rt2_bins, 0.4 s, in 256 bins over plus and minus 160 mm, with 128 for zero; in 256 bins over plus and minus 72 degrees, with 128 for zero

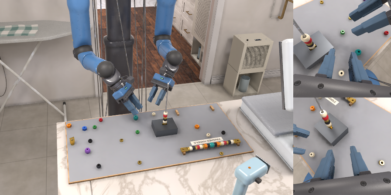R 462 -25 113, 41 54 -74, 80 -60 1, 37. L 418 67 115, 46 -54 -71, -77 -64 -1, 32. Base. Camera 1511 -282 921, -79 23 -57, 25 97 3

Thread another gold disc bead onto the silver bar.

0 110 53 118 127 131 120 156 136 84 123 128 128 128 167 128 128 128
